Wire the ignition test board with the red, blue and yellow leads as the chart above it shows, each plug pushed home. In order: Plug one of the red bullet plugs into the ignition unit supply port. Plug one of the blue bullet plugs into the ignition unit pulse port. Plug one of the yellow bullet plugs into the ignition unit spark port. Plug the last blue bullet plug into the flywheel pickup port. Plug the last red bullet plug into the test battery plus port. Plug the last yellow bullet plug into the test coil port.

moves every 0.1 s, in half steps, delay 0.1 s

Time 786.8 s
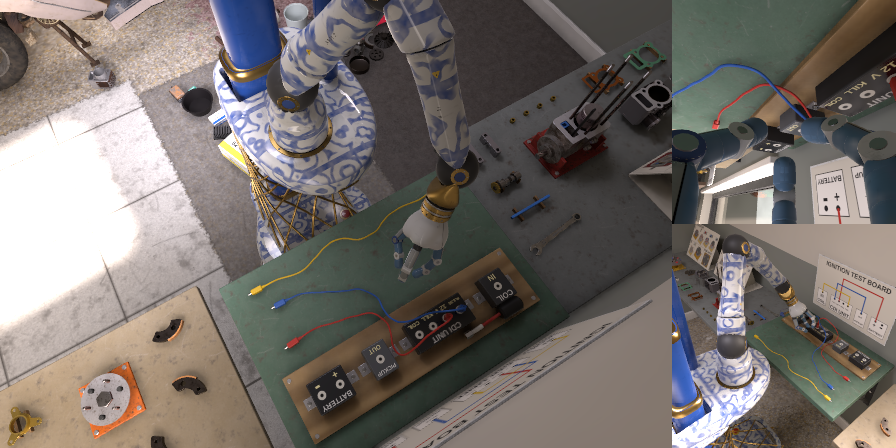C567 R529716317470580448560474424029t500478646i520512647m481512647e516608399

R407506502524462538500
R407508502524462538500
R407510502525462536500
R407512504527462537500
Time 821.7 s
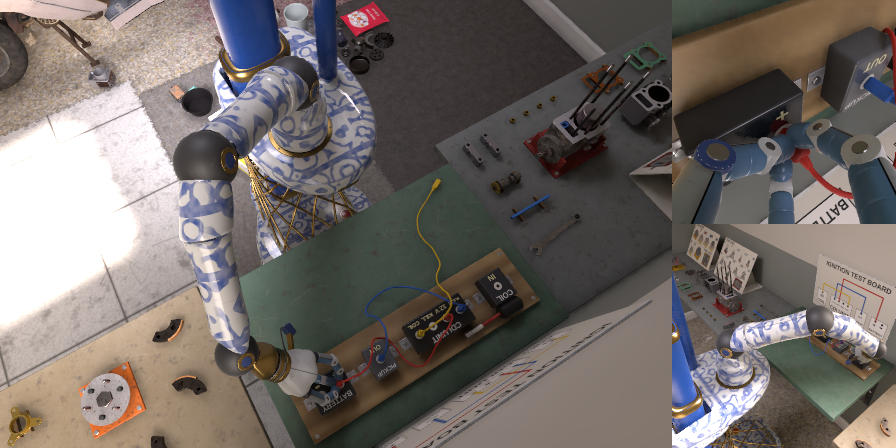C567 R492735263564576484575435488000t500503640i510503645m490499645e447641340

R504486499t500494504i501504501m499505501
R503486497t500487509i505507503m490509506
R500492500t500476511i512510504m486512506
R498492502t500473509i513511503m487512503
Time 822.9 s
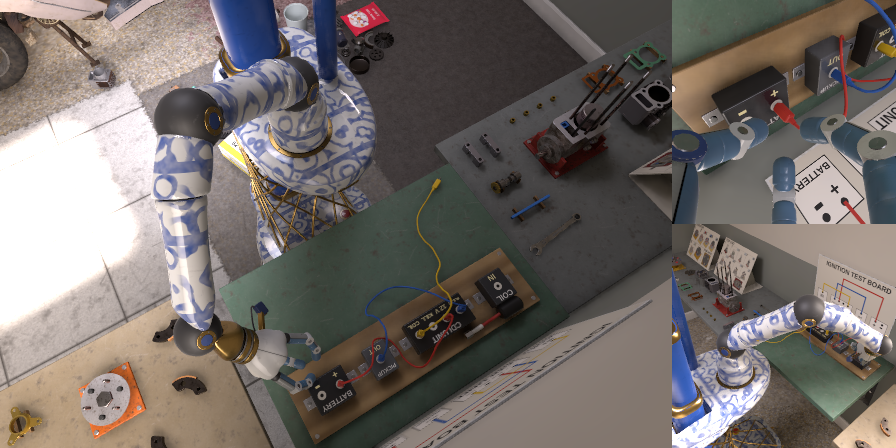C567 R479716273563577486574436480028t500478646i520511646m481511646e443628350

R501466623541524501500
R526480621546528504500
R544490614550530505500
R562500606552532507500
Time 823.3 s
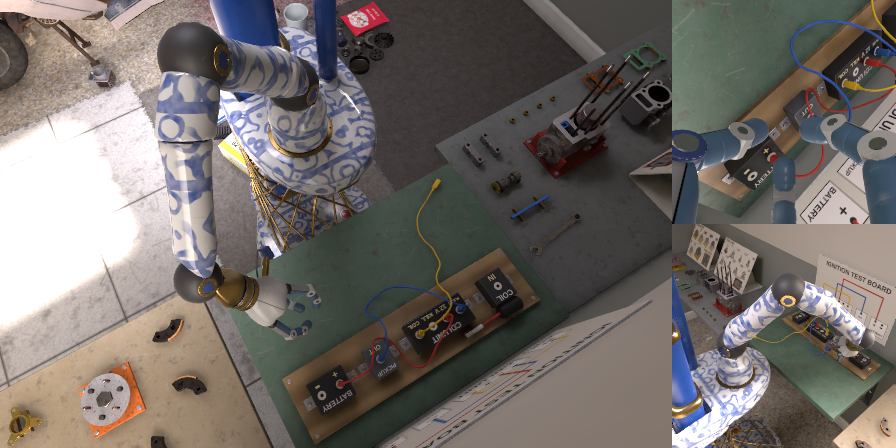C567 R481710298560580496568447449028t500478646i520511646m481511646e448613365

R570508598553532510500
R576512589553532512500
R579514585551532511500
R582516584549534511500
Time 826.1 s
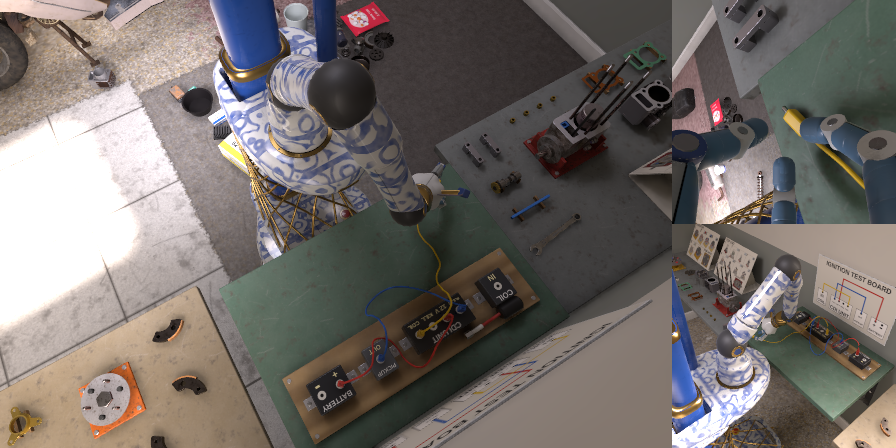C567 R556740381539570560461571441028t500478646i520511646m481511646e499621356

R512526509498502500500
R505520505
R500512502
hold
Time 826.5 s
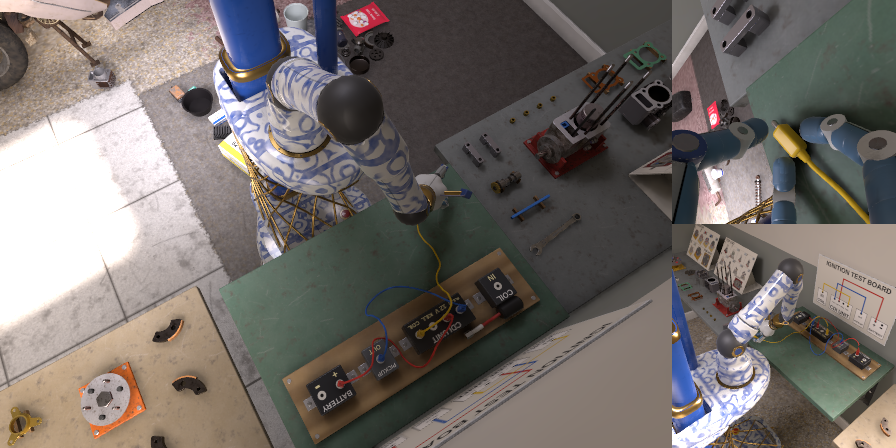C567 R559745383539571559461571441028t500478646i520510646m481511646e502625352

hold
Ri500502501m499502501
Rt500502501i498501501m501500501
R500502500t500504501i496499501m503499501
R500506500t500505500i495499500m504499500
Rt500506499i495499500m504499500
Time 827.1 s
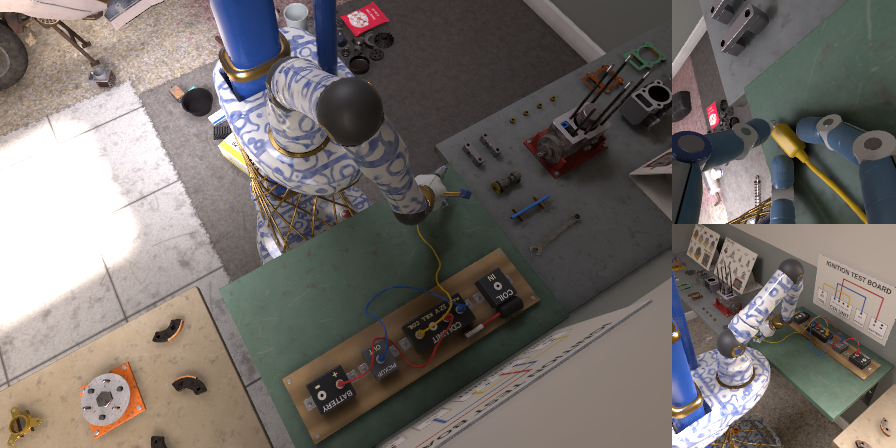C567 R559745383539571559461571441022t500481647i517508647m483508646e502626352

R500506500t500506499i495499500m504499500
Rt500505500i496500501m504500501
Rt500504501i496500501m504500501
Rt500504500i500503500m499503500
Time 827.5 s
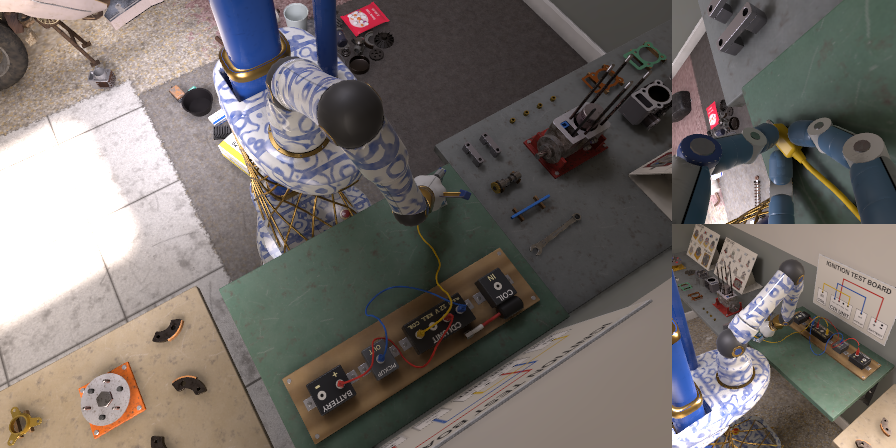C567 R559746383539571559461571441011t500487646i513505646m486505646e502627351

Rt500505500m499504500
Rt500503498i494499498m506500498
Rt500506496i489496495m511496496
R500496500t500504497i490496496m510497497
R500488500t500505497i490497496m509497496
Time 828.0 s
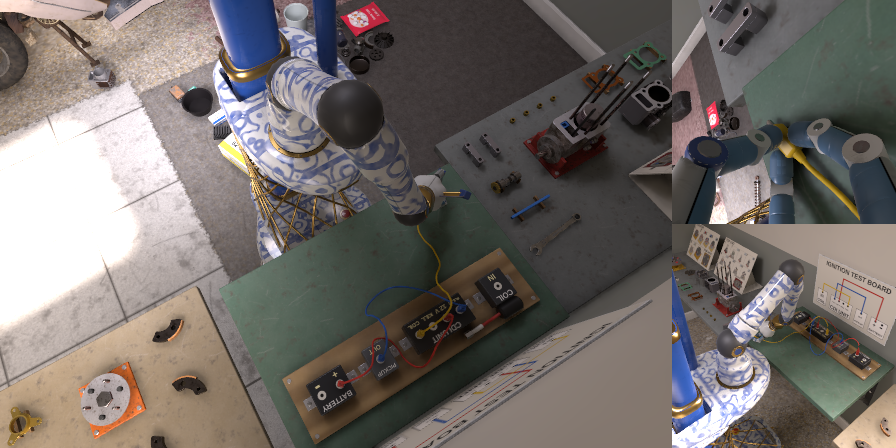C567 R559746383539571559461571441008t500490646i512505646m487505646e502627351

R500482500i489496495m511496495
R500478500t500504498i488496494m512496494
R500474500t500504498i486495493m513495493
R500472500t500505497i485495492m514495492
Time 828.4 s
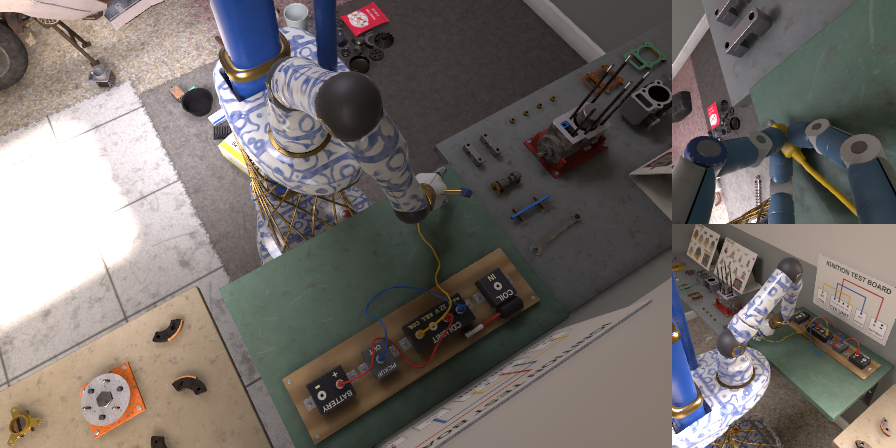C567 R559743383539571559461571441006t500492645i512504646m487505646e501624354

R500482500t500506498i484494492m516494492
R500492500502500500500t500506497i484494491
Rm516495492
hold
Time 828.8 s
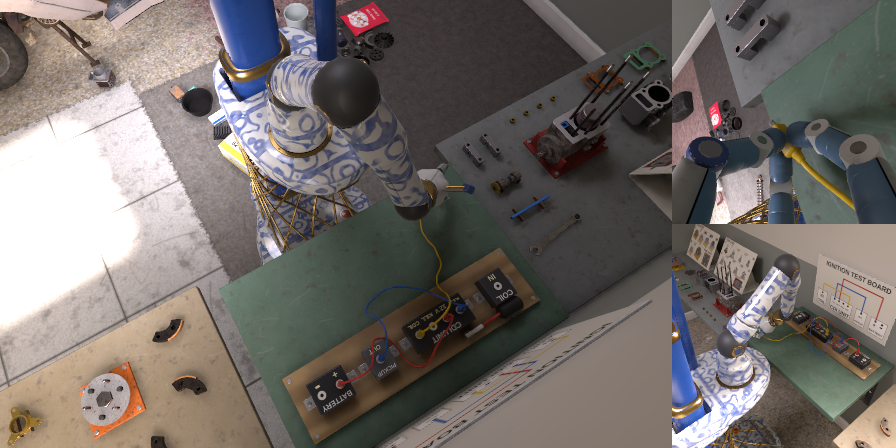C567 R559739383539571559461571441005t500493645i511504646m488504646e501621356

R500498500t500505498i484495491
R500482498t500504498
R501464496496498501500
R505456485482496508500i483495491m517496491
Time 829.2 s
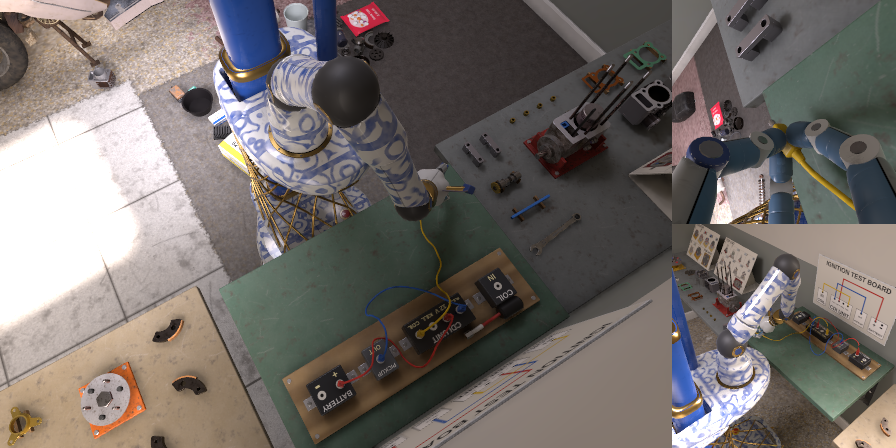C567 R559738383539571559461571441005t500493645i511504646m488504646e500620357

R510458472468494513500
R514462464459492518500i483496491
R515466458454490521500
R518470457452490522500
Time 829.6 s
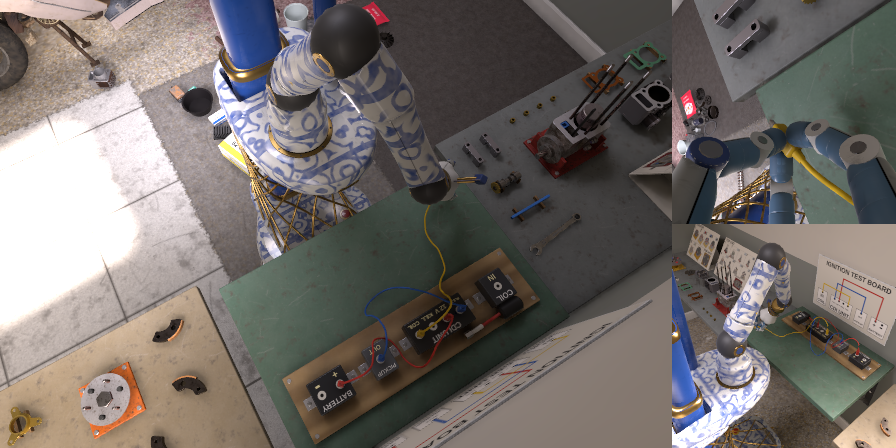C567 R560729377531584545458555427005t500493645i511504646m488505646e501610372

R522474456450490524500
R525476452450490524500
R529480445450490522500i483496491m517496491
R534482438450490522500t500503498
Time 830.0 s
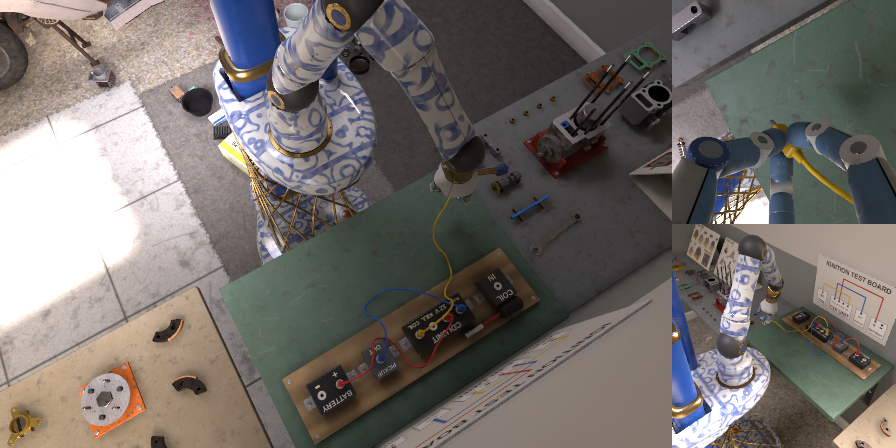C567 R564724367514598515458520411005t500493645i511504646m488505646e505605387

R542486433450490522500
R551490425448490523500
R558492417448490523500t500503499
R561496411450490522500m517497491
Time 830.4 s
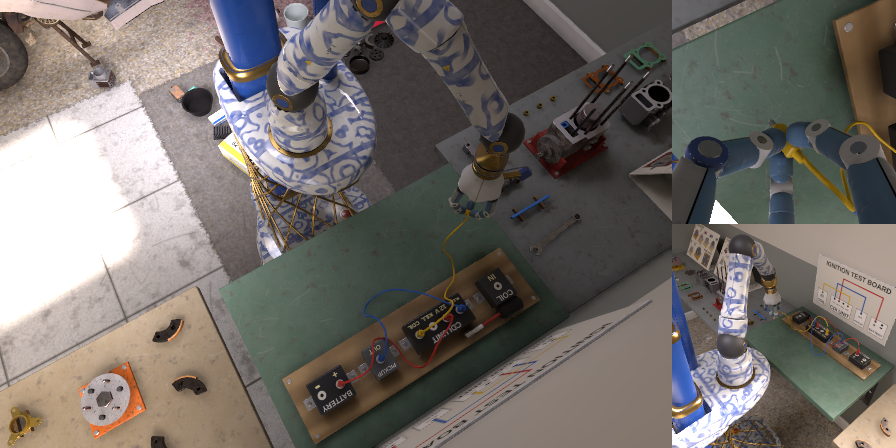C567 R572721352499598481464482408005t500493644i511504646m488505646e516609394

R561500409452490520500
R555506412457490519500i482497491
R545510420462492516500
R528516430469494511500t500502499
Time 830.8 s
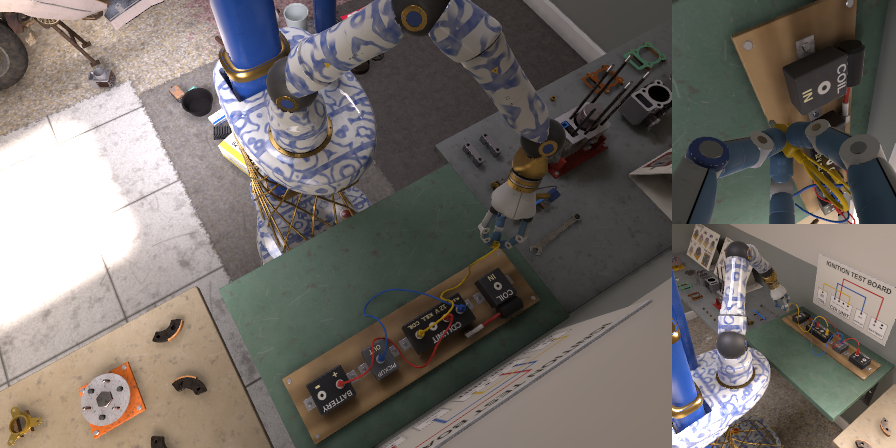C567 R584720333487586451475449417005t500493645i511504646m488505646e532621398

R515520440475494509500i482496490m518497491
R503522451482494506500
R496522464
R494514480496498501500
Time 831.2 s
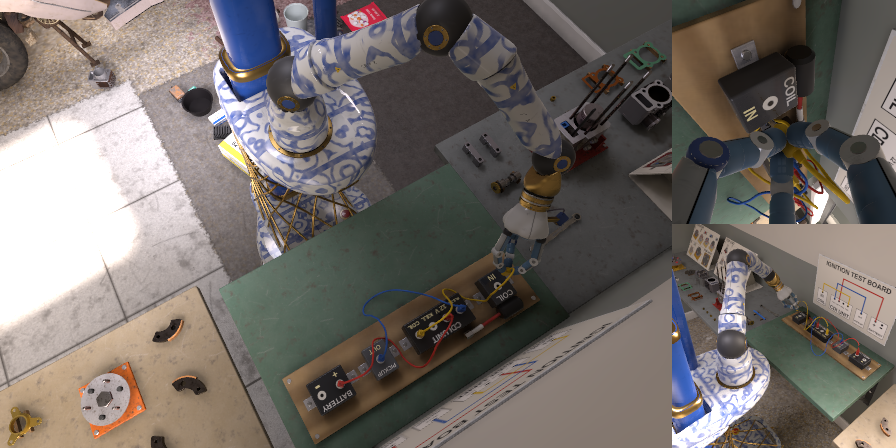C567 R588723320484576436482434427005t500493645i511505646m488505646e541631398

R496506491
R498502498498500500500
R500500500m518496490
hold
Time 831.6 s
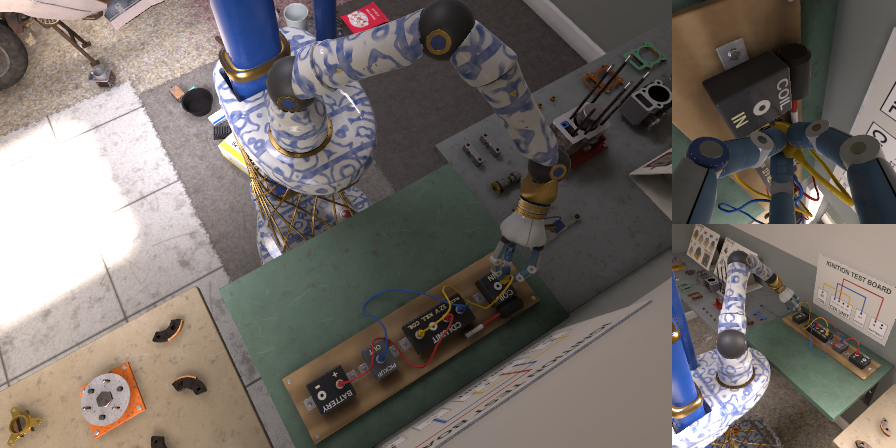C567 R587725317484574435483433428005t500493645i511505646m488505646e542633397

Rt500501499
R498504500i481497490
R498510498
R500514498
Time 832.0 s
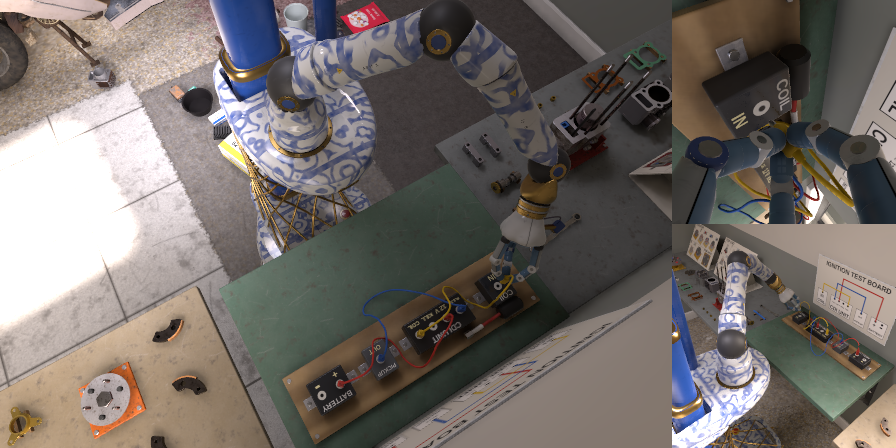C567 R587725317484574435483433428006t500493645i511505646m488505646e542633398

R500516498
R500516498m519497490
R500512498
R500508500
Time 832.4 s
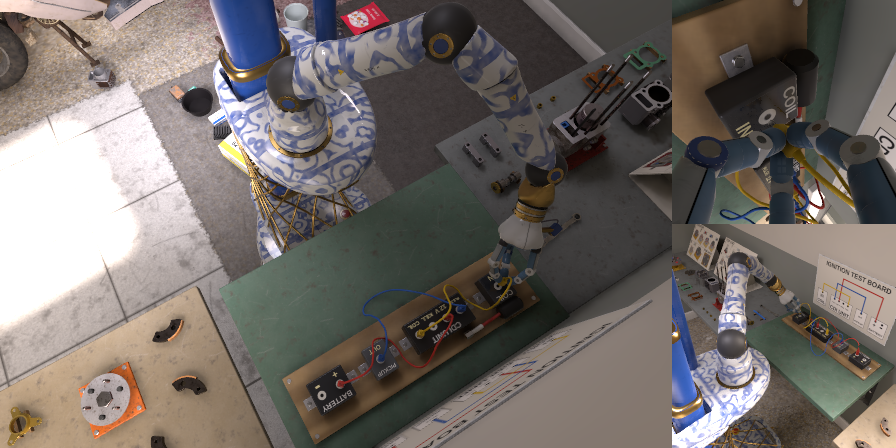C567 R587728317484574435483433428006t500493645i511505646m488505646e543635397

R498508500
R498510500
R500510500
Rt500507497i485493492m514493493
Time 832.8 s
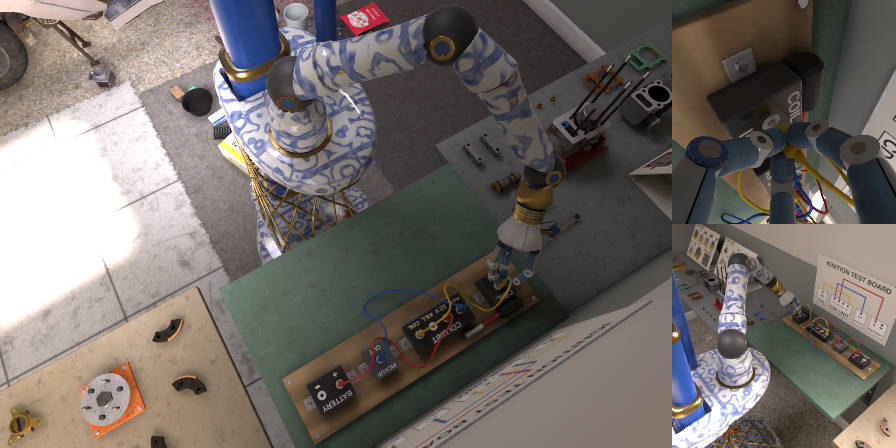C567 R587730317484574435483433428006t500493644i511505646m488505646e544636397

Rt500506497m514493492
hold
hold
R498506498t500512493i476489483m524488484
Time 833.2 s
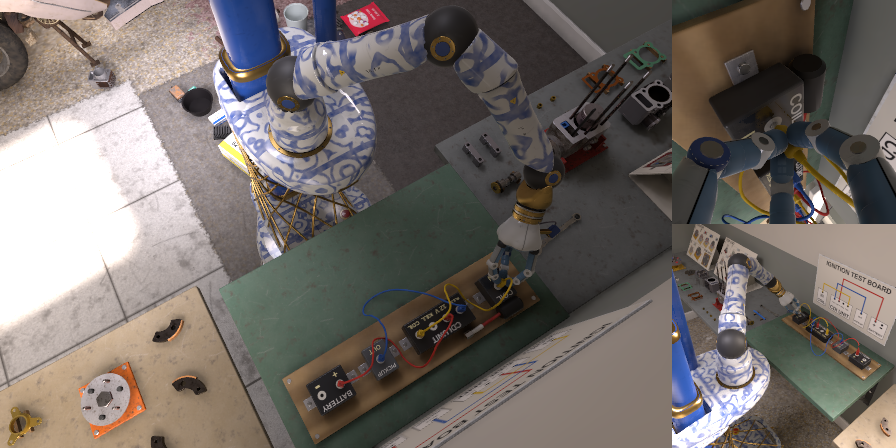C567 R587730317484574434483433428005t500494644i511504646m488505646e544636397

R498508498t500520485i465483470m534483471
R498512498t500522484i463482467m536481469
R499514496m536482468
R499514496
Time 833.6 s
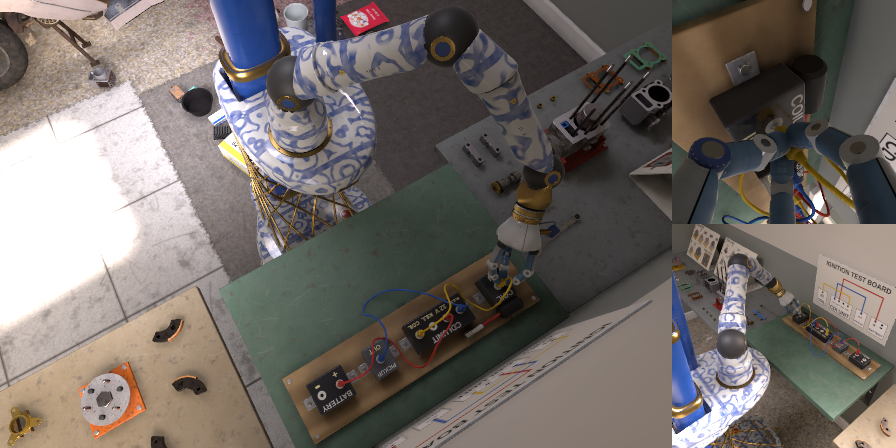C567 R587731317484574434483433428002t500497642i511504646m488505645e544637397

R497518495t500519486
R497520495i463482467
R497520493t500520485i465482468m535481469
hold
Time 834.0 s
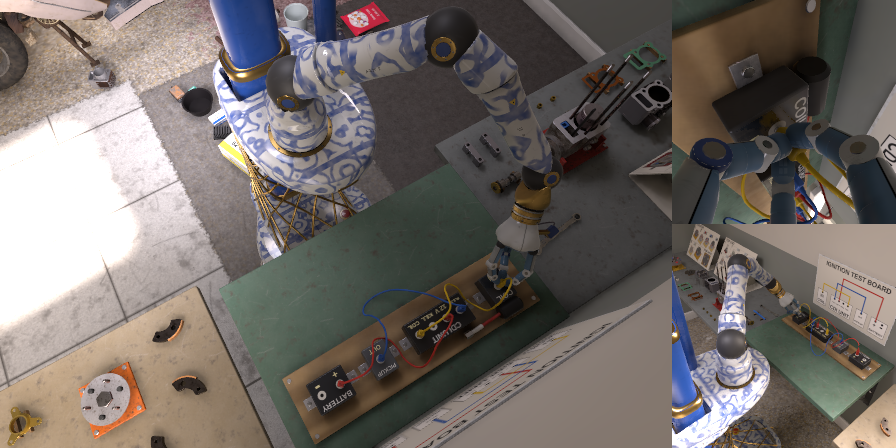C567 R587732317484574434483432428001t500498642i511504646m489506645e545637397

R497516493
hold
hold
R498508491
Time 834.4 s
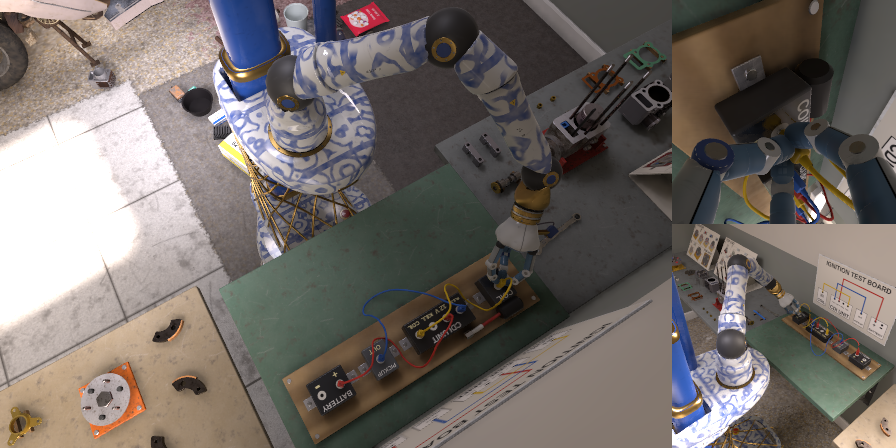C567 R587732317484574434483432428000t500500640i511503645m488505645e545638397

R496502491
R496506491
R496512491
R498516491
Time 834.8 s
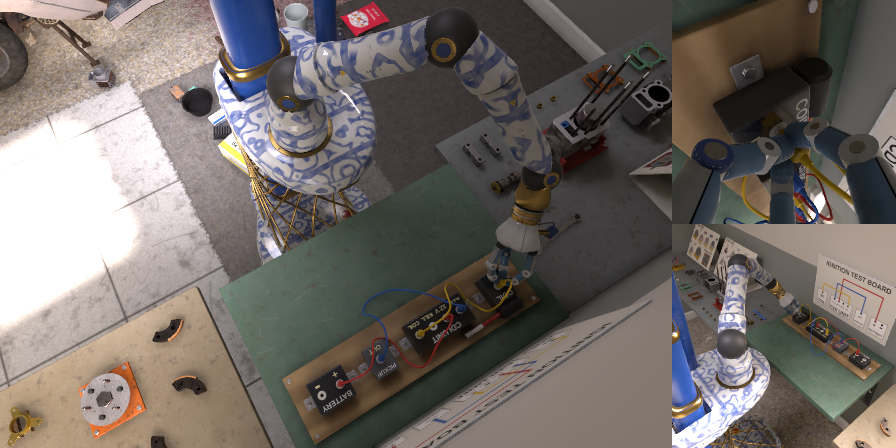C567 R587732317484574435483433428000t500500641i511503645m489505645e545637397

R496520491
Rt500516488
hold
hold
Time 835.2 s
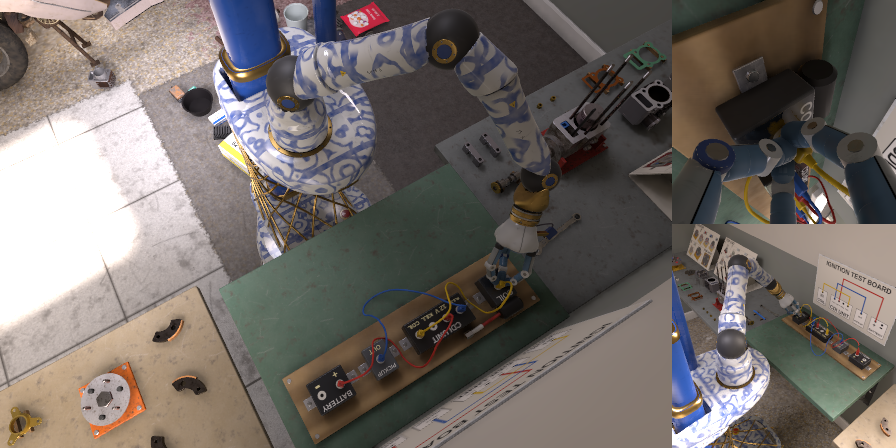C567 R587733317484574435483433428000t500502639i511500644m490505645e545638397

R499502494t500514490i465487471m533482471
R499496496t500502497i476493483m522488483
R501494496t500479505i501508498m498502497
R500494498t500463507i520520502m479513502
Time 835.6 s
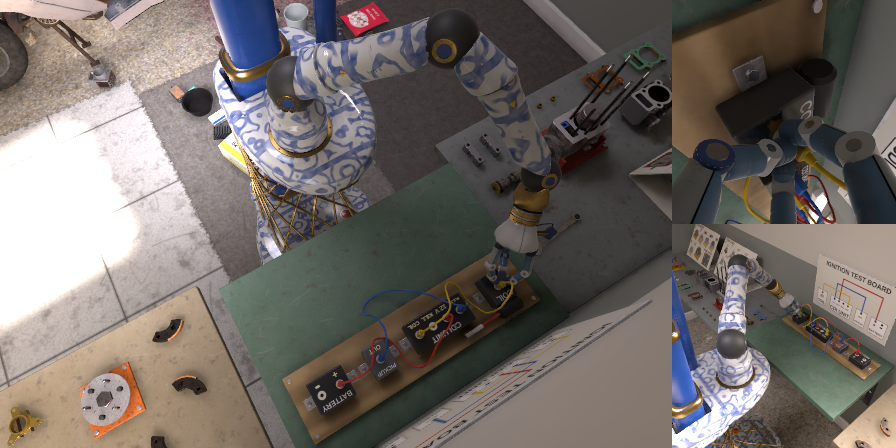C567 R587733317484574435483433428000t500501639i511498644m490505645e545638397

R502492502t500465508i523523503m475517503
R502488509t500476504i521519503m477515503
R505484522t500478504i510507501m490506501
R509472533t500478503i503502500
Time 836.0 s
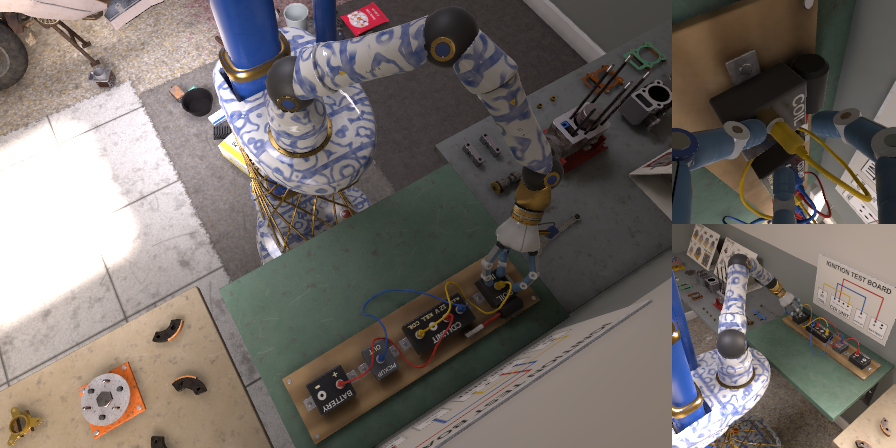C567 R587731317484574435483433428048t500475644i531517646m469518647e544636397

R512452548t500481502m501499500e483468521
R511436562
R495430577506500499500t500503500
R475436587511502498500t500508500
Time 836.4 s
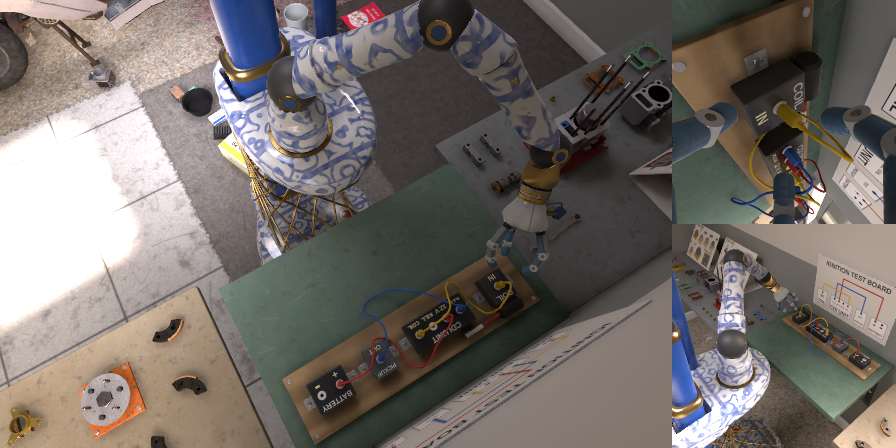C567 R589722326484574435483433428067t500453647i534519647m466520647e541630402

R461446583513502497500t500508500
R458458577515502497500
R463466565513502499500t500502500
R467472554512502501500
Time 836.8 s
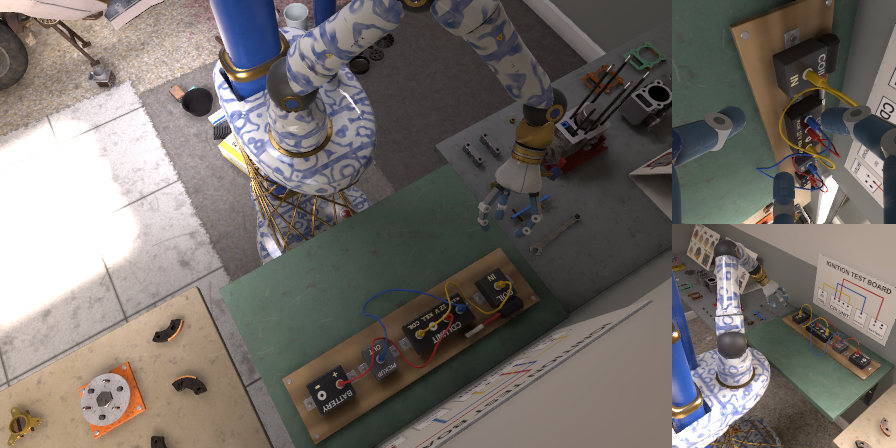C567 R583710343487580441481439423062t500460647i534519647m466519647e529616408

R473478545510500500500
R478484534508502500500
R485492519504502499500
hold
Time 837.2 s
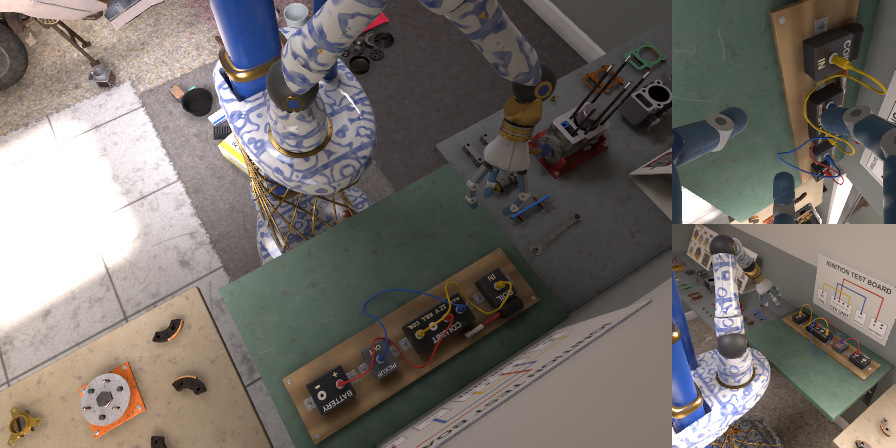C567 R577706353487583446480445419061t500461647i534519647m466519647e520610410

hold
hold
hold
hold
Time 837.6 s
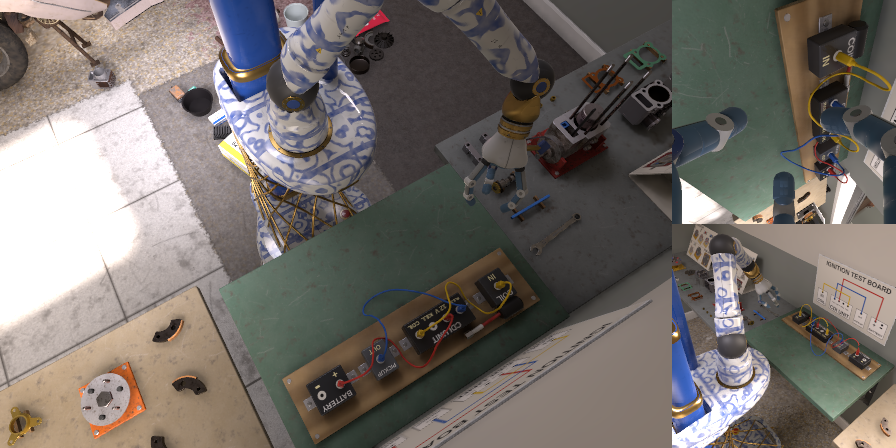C567 R576705354487584447480445419061t500461647i534519647m466519647e519609410

hold
hold
hold
hold
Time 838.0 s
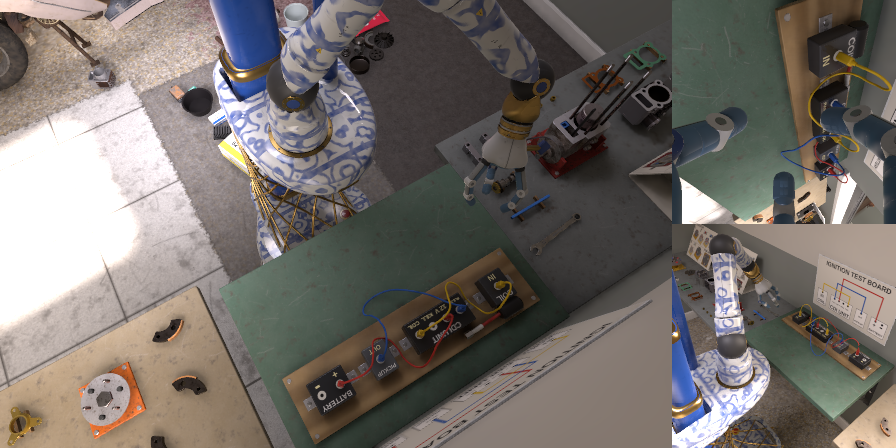C567 R576705354487584447480446419061t500461647i534519647m466519647e519609410

hold
hold
hold
hold
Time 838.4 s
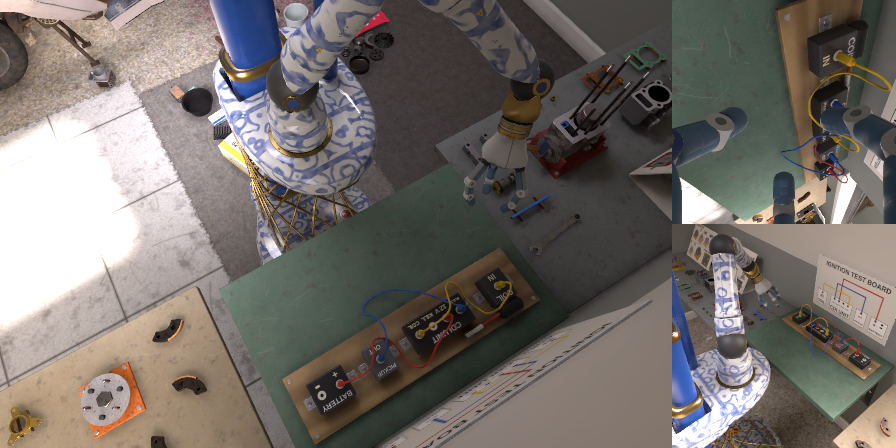C567 R576705354487584447480446419061t500461647i534519647m466519647e519609410

done
